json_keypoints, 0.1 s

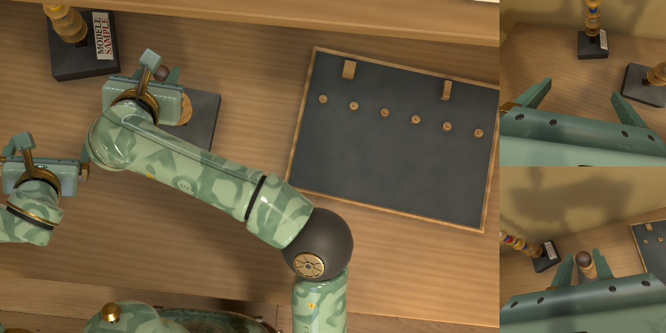R 626 55 311, 71 -5 -70, -7 -100 0, 36. L 504 249 218, 64 24 -73, 8 -97 -24, 110. Base. Camera 323 -120 1154, 19 2 -98, 10 -100 0
{"right": {"points": [541.2, 60.9, 395.4, 628.0, 83.2, 310.7, 624.2, 27.1, 310.8]}, "left": {"points": [426.9, 220.6, 305.4, 508.8, 186.2, 201.9, 498.3, 311.9, 233.4]}, "base": [0.0, 0.0, 0.000]}

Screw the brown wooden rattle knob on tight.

{"right": {"points": [542.2, 39.7, 394.4, 621.0, 84.0, 309.7, 631.2, 23.2, 309.8]}, "left": {"points": [426.9, 219.9, 305.4, 508.8, 185.6, 201.9, 498.3, 311.3, 233.5]}}
